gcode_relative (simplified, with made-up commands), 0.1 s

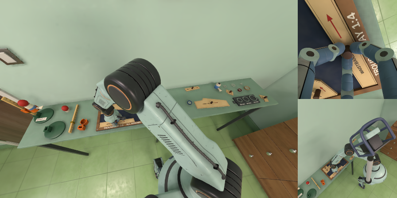R 358 384 28, 0 -1 -100, -55 84 -1, 11, tips 0 -13 147, 12 6 146, -12 7 147. Base. Camera 42 197 713, 57 -10 -82, -17 -98 0

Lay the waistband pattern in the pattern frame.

G91 G1 X0.0 Y0.0 Z0.0 A0.0 B0.0 C0.0 S16.1
M100 (thumb) 0.0 -2.5 0.0
M100 (index) 2.2 1.0 0.1
M100 (middle) -2.2 1.0 0.1
